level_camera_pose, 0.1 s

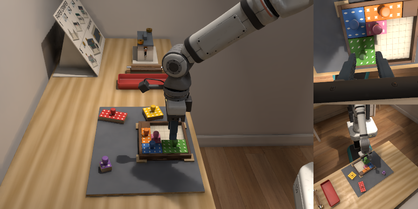R 67 554 698, 0 100 0, -4 0 100, 37. Camera 639, 2 55 83, 100 -4 0
R517639424500600500496500600037

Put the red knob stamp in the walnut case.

R509637431500600500504500600044
